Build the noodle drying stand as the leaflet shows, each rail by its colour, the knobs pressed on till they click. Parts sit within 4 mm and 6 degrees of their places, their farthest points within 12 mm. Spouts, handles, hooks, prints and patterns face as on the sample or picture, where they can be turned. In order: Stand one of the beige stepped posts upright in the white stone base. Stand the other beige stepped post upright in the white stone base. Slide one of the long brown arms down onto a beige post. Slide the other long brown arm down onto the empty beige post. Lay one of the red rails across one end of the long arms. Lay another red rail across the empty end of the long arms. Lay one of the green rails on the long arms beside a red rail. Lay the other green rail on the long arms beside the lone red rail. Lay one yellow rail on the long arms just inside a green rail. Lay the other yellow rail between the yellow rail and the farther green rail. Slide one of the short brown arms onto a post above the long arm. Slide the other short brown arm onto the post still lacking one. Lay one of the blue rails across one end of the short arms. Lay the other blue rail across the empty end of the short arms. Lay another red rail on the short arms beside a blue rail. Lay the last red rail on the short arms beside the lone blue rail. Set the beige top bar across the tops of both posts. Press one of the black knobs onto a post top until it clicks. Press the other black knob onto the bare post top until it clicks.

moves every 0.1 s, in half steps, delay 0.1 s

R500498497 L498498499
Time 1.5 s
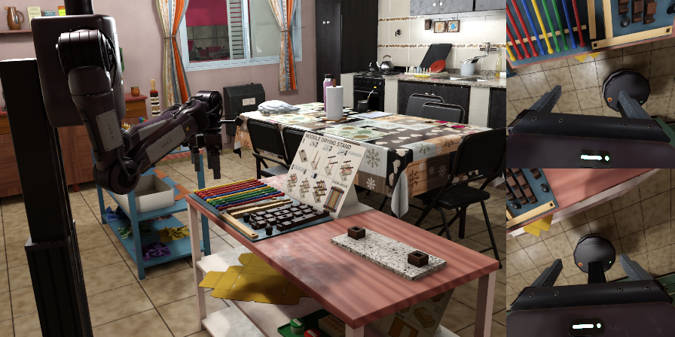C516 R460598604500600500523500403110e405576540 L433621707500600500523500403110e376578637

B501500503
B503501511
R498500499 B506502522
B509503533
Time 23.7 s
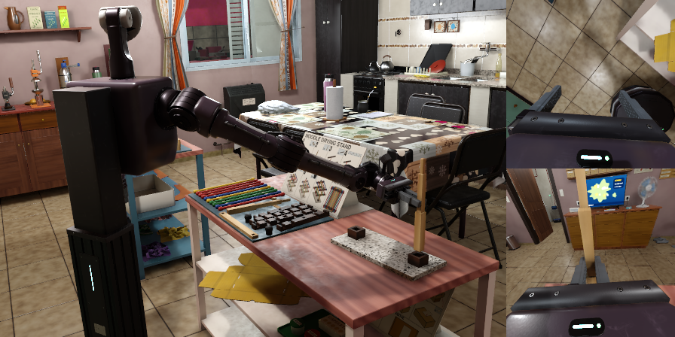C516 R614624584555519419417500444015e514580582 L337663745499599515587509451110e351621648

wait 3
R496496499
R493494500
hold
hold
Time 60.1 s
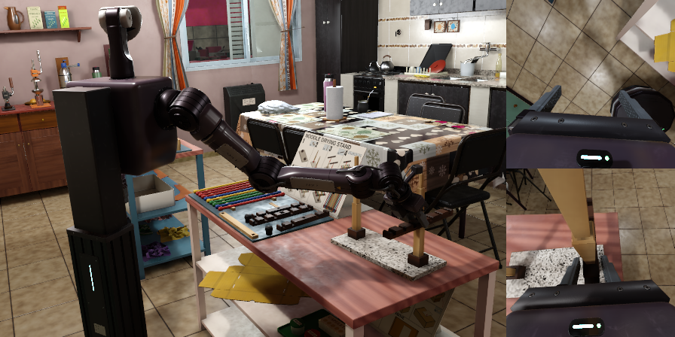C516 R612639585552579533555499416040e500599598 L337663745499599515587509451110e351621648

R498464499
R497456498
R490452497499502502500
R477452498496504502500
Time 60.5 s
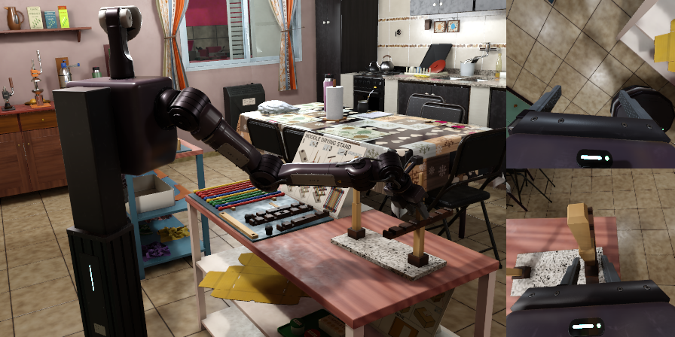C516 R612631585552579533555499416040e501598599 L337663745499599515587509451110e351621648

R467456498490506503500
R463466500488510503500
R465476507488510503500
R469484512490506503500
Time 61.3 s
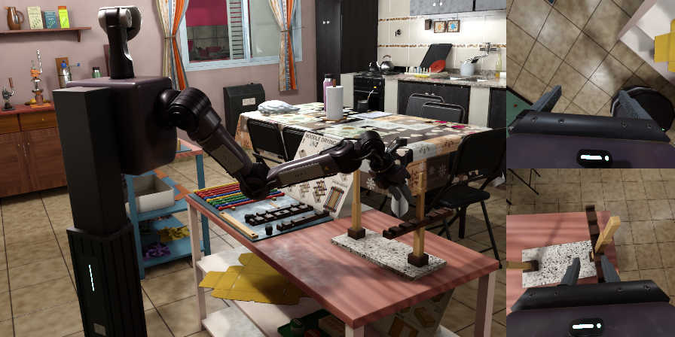C516 R602621587552583519547491412040e492605601 L337663745499599515587509451110e351621648

hold
B499501500
B495507498
B488519494
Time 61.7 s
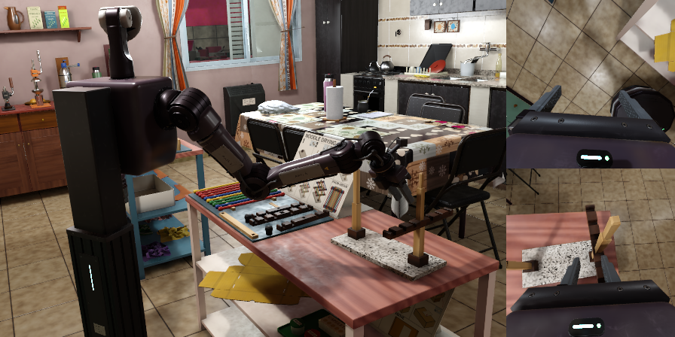C516 R602622587552583519547491412040e492605601 L337663745499599515587509451110e350621648

B481532489
B475541486
B472546485
B472546485
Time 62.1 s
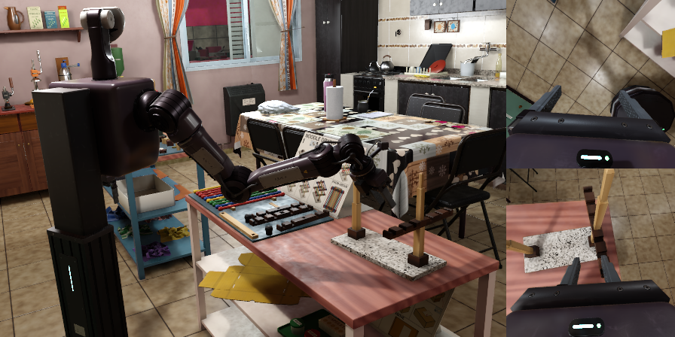C516 R579621577553583517543491410040e471605597 L321663746500599515585508448110e332621649

B475541486
B480532489
B488519493
hold
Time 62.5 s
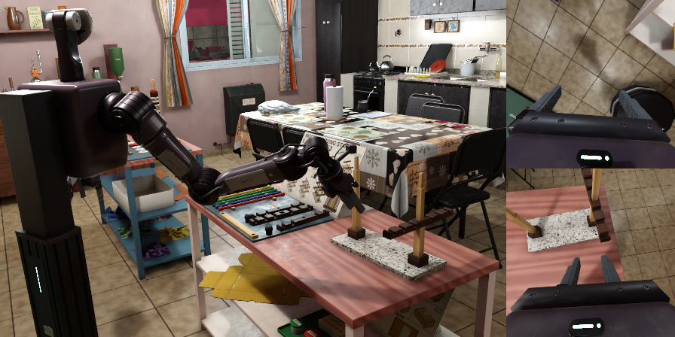C516 R561620571553583516540491409040e456605593 L309663748500599515583508445110e318621650

hold
hold
hold
hold
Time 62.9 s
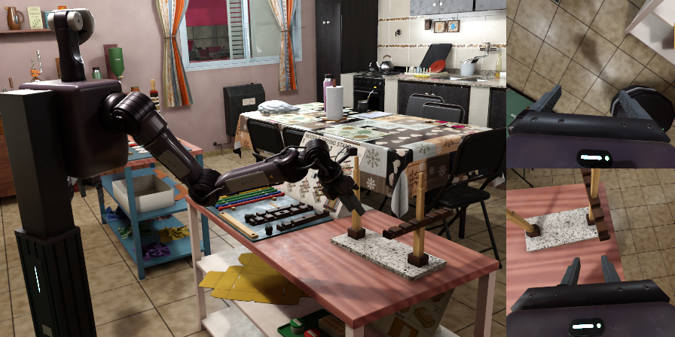C516 R563622570553584515540491409040e454605593 L311663748500599515583509445110e316621650

hold
hold
hold
hold
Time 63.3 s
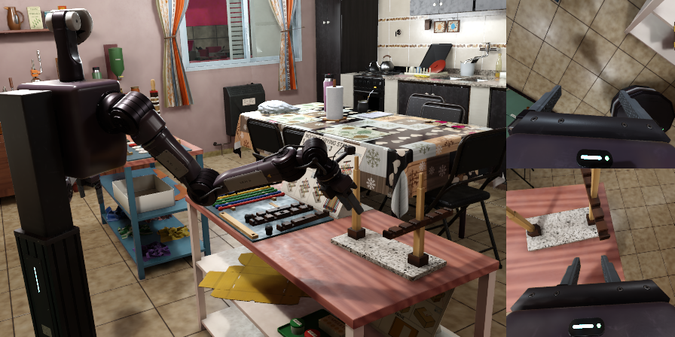C516 R562621570553583515540491409040e454605593 L310663748500599515583509445110e316621650

hold
R492500514
R489504532497500500500
R487510555
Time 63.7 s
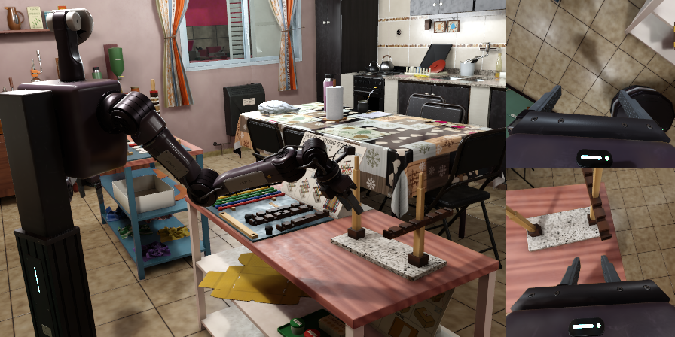C516 R561622573553583515540491409040e453606594 L310663748500599515583509445110e316621650

R483516574496502502500
R478520588494502501500
R474520593
R470520595497500500500
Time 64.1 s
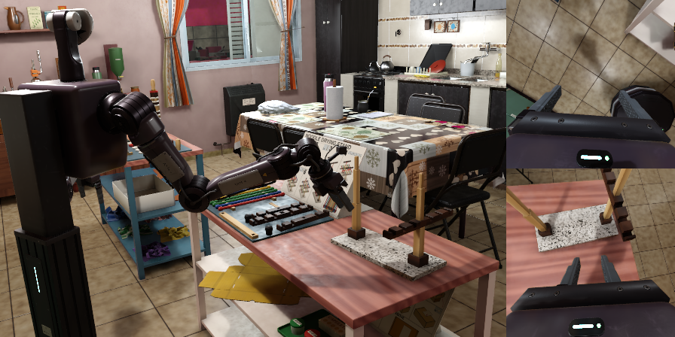C516 R558626590552584512539488409040e446610594 L310663748500599515583509445110e316621650

R468518595
R464520593
R462520593500500500500
R460520592
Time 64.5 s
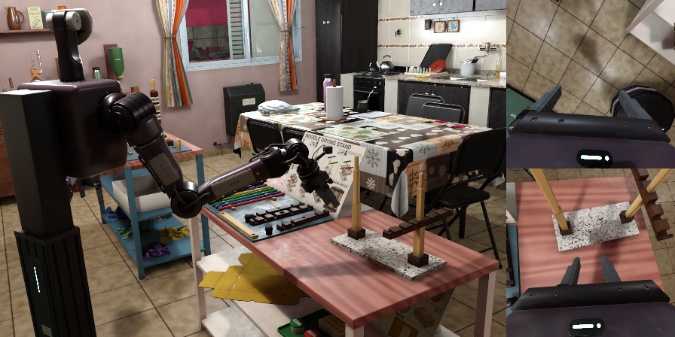C516 R551631611552585510539487409040e439614593 L310663748500599515583509445110e316621650

R460520589
R457518590501498498500
R454518590
R452522589503498500500
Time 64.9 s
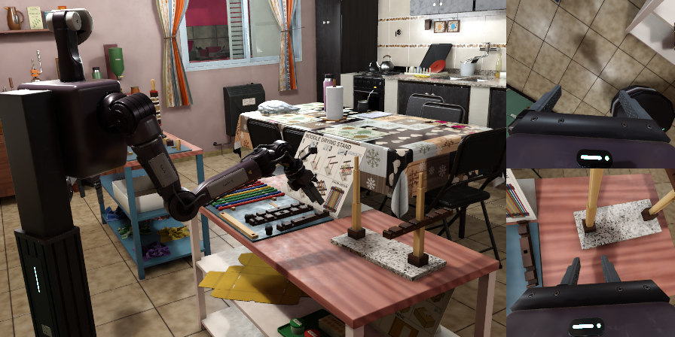C516 R542636632553584510540487409040e435616589 L310663748500599515583509445110e316621650

R454522587506496499500
R451524588506496499500
R448526586507496498500
R449526584508496496500
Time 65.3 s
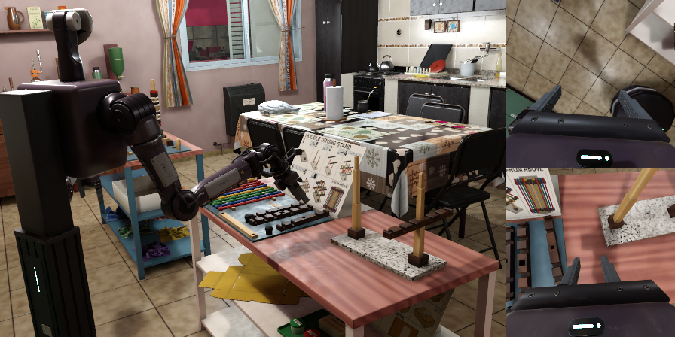C516 R531641652553584514541489410040e434617589 L310663748500599515583509445110e316621650

R449528584508496496500
R447530583508496496500
R446532582509496494500
R447534580512494494500
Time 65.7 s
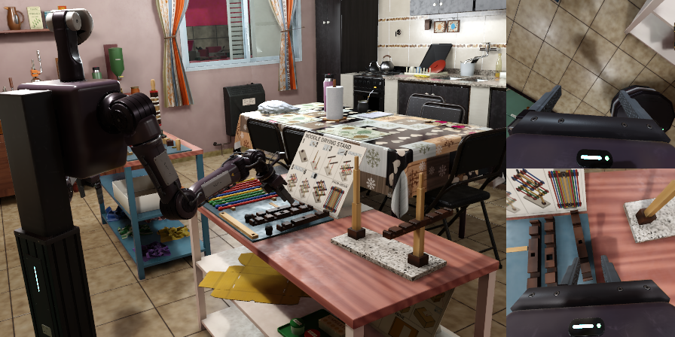C516 R518649673556580521544493410040e433617591 L310663748500599515583509445110e316621650

R446536577512492494500
R451536568512494494500
R459532557509496494500
R471524540507496498500
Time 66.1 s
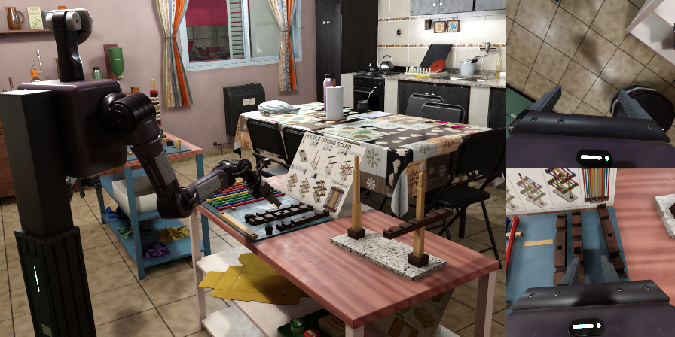C516 R508657687558576529547498412040e430617595 L310663748500599515583509445110e316621650

R482516524504496498500
R489510512
R494504505
R496500502
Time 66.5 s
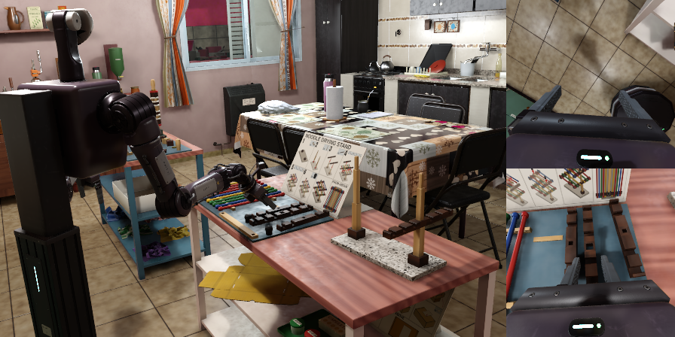C516 R505660693559574532549499413040e428618598 L310663748500599515583509445110e316621650

hold
hold
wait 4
R504500495
hold
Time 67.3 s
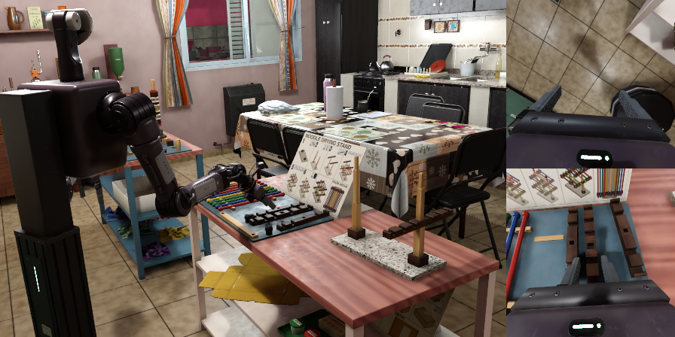C516 R504660693558574532549499413040e428618598 L310663748500599515583509445110e316621650

hold
hold
R501514498503500500500
R503530500
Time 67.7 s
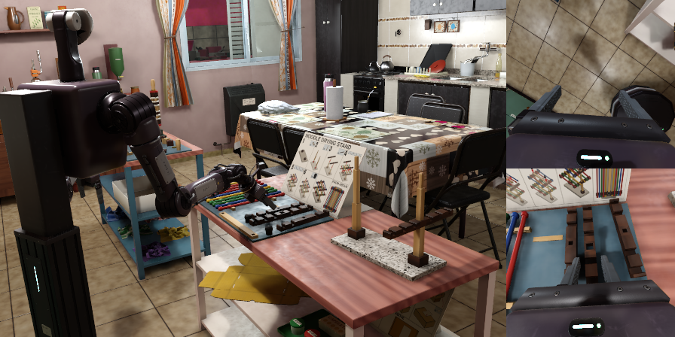C516 R505660693558574532549499413040e428618598 L310663748500599515583509445110e316621650

R501540498
R501540498
R500536497
R500526497
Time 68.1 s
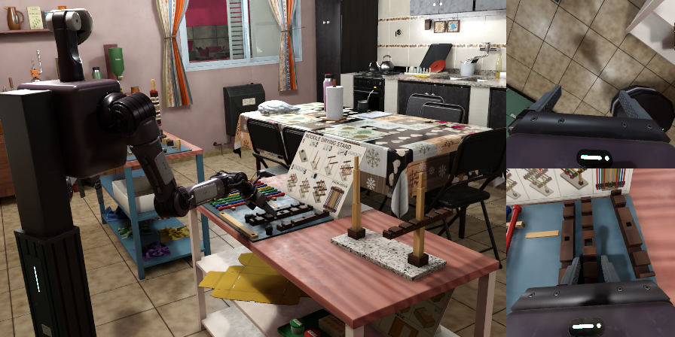C516 R506669693559574533549500413040e427618599 L310663748500599515583509445110e316621650

R500512497
hold
hold
hold
hold
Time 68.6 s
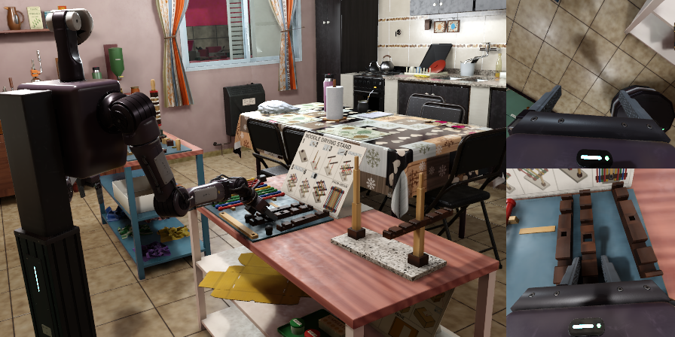C516 R506672692559574533549500413040e426618599 L310663748500599515583509445110e316621650

R498500499500500500461
hold
hold
hold
R501498498
